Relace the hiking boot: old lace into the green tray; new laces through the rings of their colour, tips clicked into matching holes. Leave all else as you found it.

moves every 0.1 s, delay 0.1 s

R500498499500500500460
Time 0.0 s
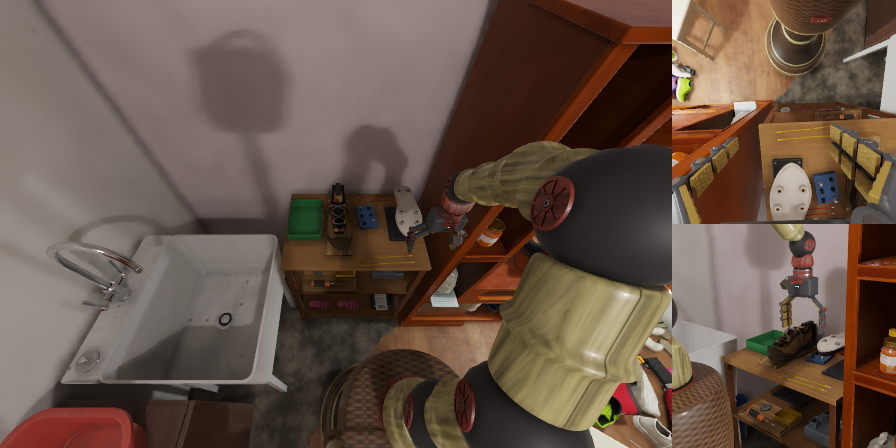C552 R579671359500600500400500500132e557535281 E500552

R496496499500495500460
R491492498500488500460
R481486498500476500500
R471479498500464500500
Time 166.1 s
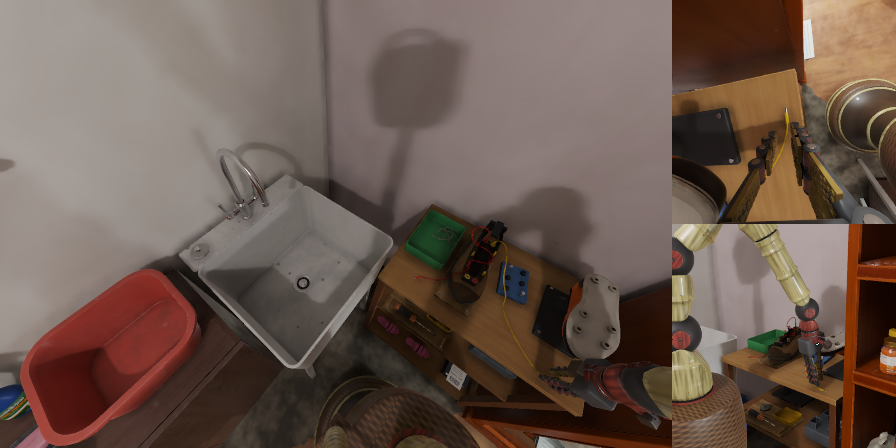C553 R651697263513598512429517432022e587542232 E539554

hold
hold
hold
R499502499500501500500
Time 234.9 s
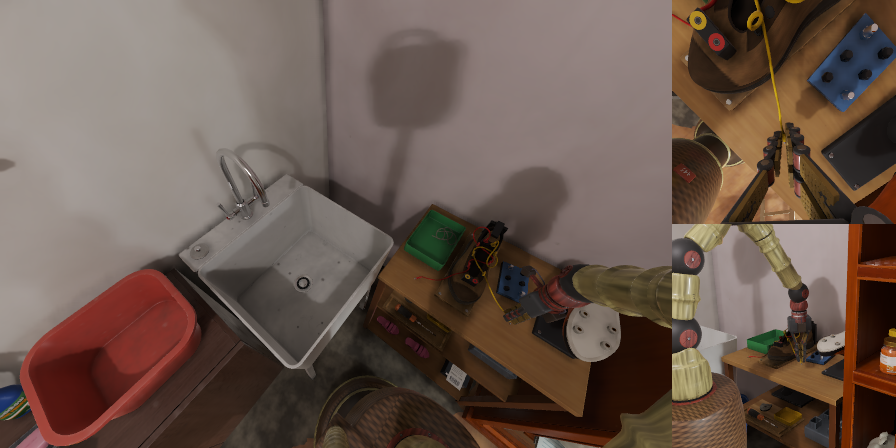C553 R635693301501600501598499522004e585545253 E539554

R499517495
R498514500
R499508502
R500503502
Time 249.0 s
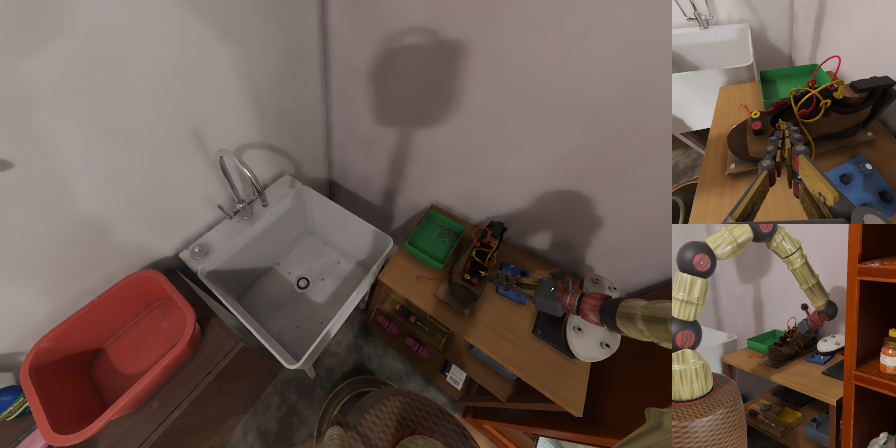C553 R627682330450562560577499564002e604558252 E539554

R497498501504500503500
R496497501
hold
hold
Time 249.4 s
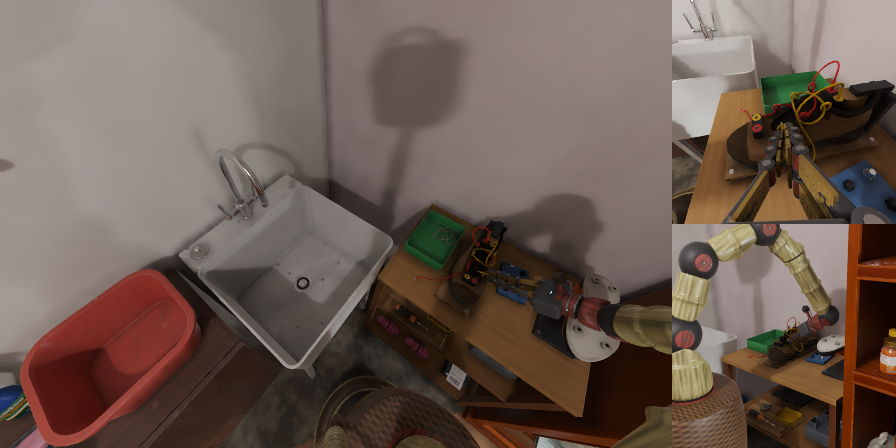C553 R626682330448557563577499564002e606561252 E539554

hold
hold
R499498500500500500515
hold
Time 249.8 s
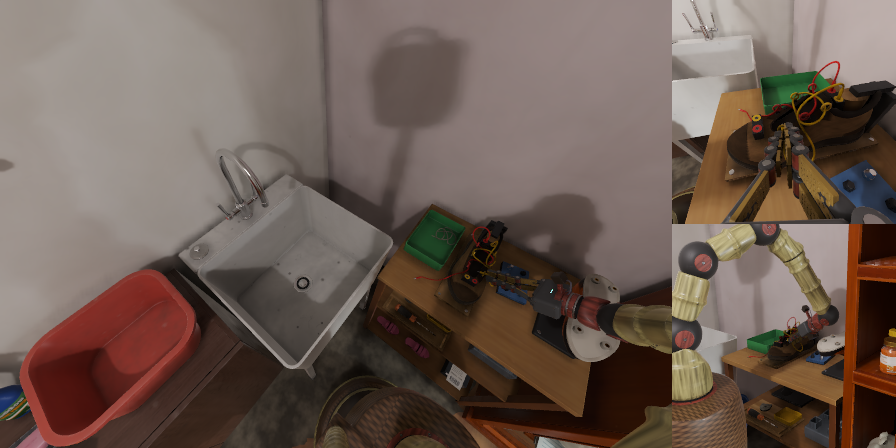C553 R626682330448557563577499564002e606561252 E539554

hold
hold
hold
R499499499
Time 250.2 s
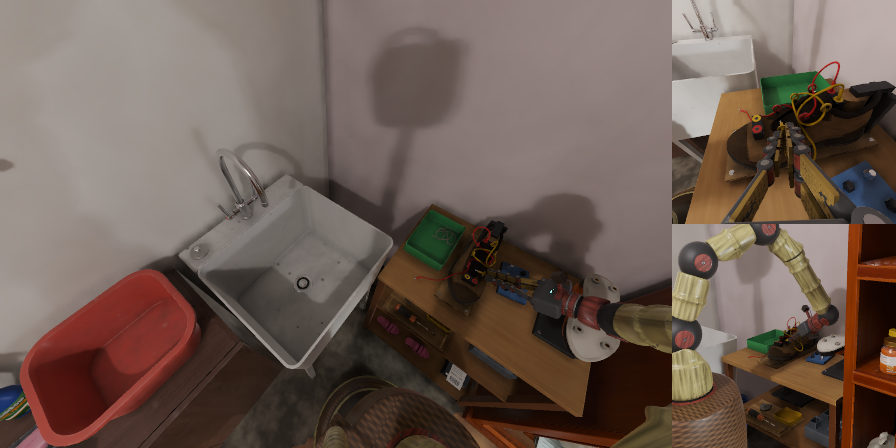C553 R627682330448558563577499564008e606561252 E539554

hold
hold
R500498499500500500503
R500496498
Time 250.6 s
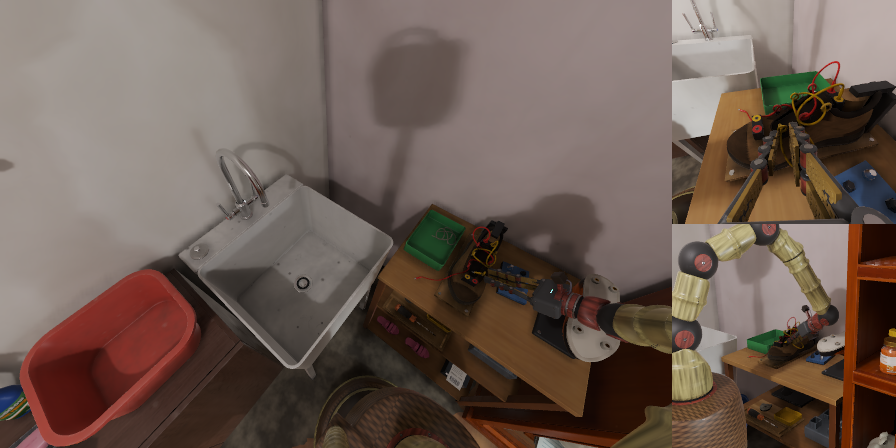C553 R627682330448557563577499564018e606561252 E539554

R501492497
R503487495499500499500
R503485495498500497500
R501485496495500494500
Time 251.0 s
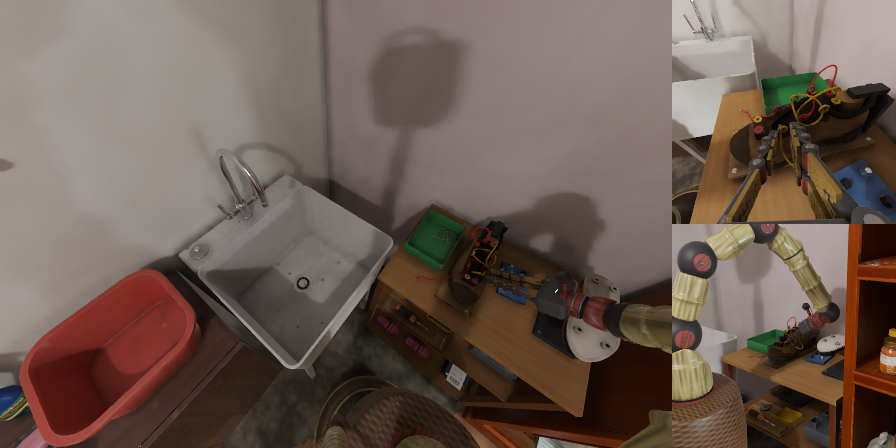C553 R628679329449558563577499564020e605559251 E539554

R497487499492500490500
R494489503489499485500
R493492505487499482500
R492492505487499480500
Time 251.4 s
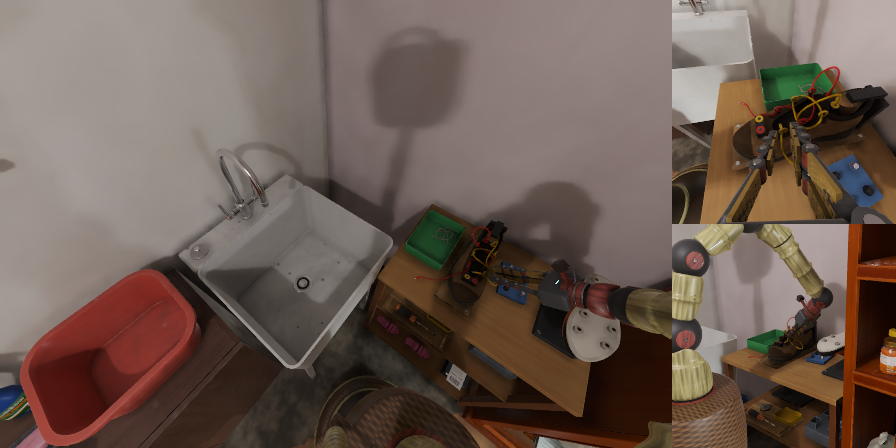C553 R627675329459573554576494565020e596551249 E539554

R492492505488499479500
R492492504488498479500
R491494504488498479500
R491496505490498478500
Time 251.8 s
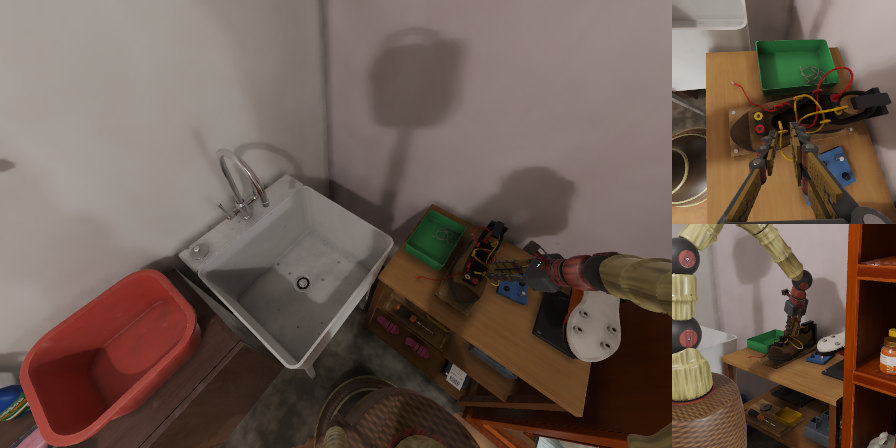C553 R624673331479589541572486568020e581542248 E539554

R490498506491498478500
R489501506493499478500
R489504506495499481500
R491505504497500486500
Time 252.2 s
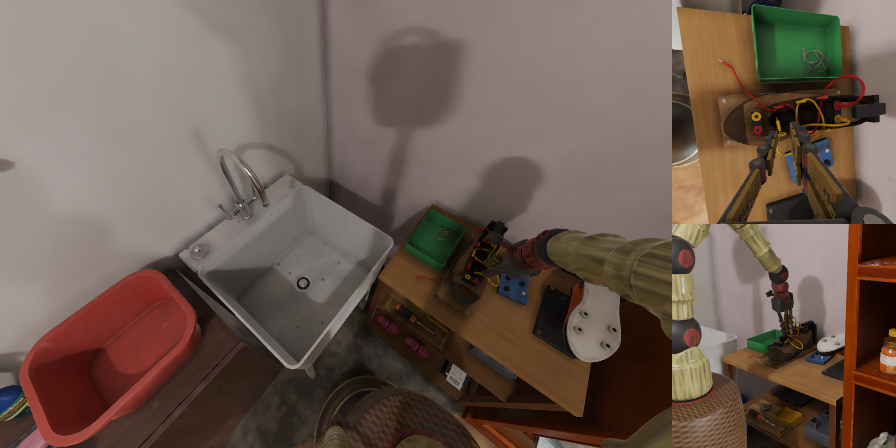C554 R620673334511595528563471572020e570537249 E539554

R495503502499500492500
R498500500500500496500
hold
hold
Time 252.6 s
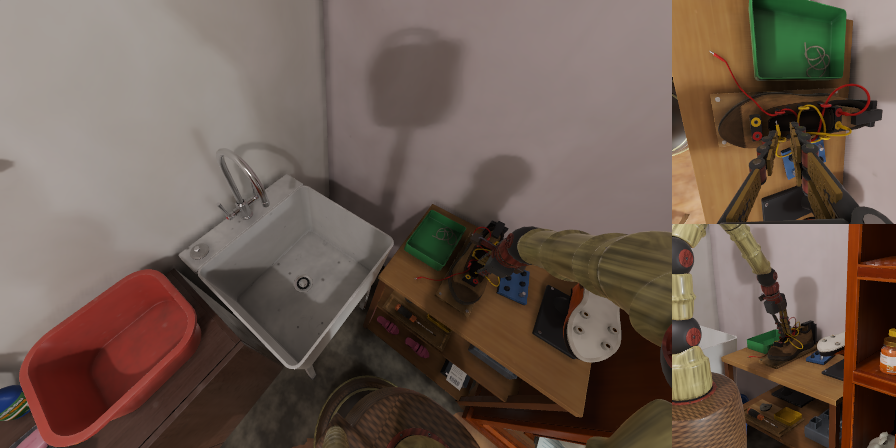C554 R618674335522594526559466573020e566537250 E539554

R500499498
hold
hold
hold
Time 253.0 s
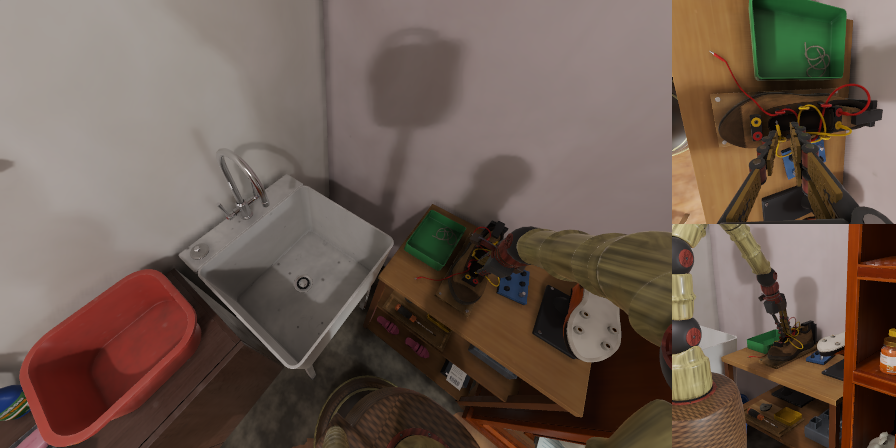C554 R618674335522594526559466573020e566537250 E539554

hold
hold
hold
hold
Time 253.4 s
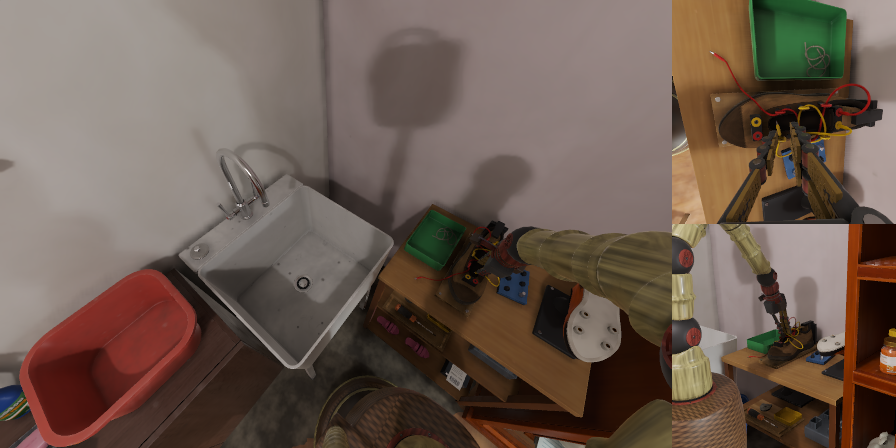C554 R618674335522594526559466573020e566537250 E539554

hold
hold
R501503499
R502508499
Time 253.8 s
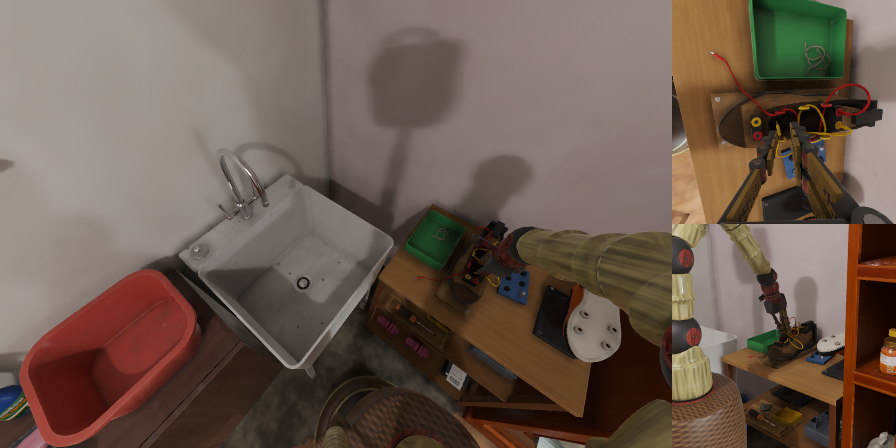C554 R618674335522594526559466573020e566537250 E539554

R503512499
R503512500
R503510501
R502508501
